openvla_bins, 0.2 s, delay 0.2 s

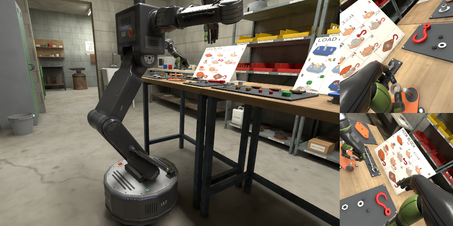R 232 -440 1130, 0 96 26, 40 -24 88, 96, tips 15 -12 123, 21 106 124, 4 106 125, -13 107 122, -28 104 102. L 93 -322 1404, 1 99 14, -100 1 -4, 11, tips 18 -28 106, 18 -64 108, 6 -45 63, -10 -42 56, -22 -42 51. Base. Camera 996, 1 -96 -26

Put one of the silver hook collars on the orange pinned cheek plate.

128 128 128 128 128 128 255 128 128 128 128 128 128 128 128 128 128 128 128 128 128 128 128 131 126 128 128 129 0 128 128 128 128 128 128 128 128 128 128 128 128 128 128 128 128 128 128
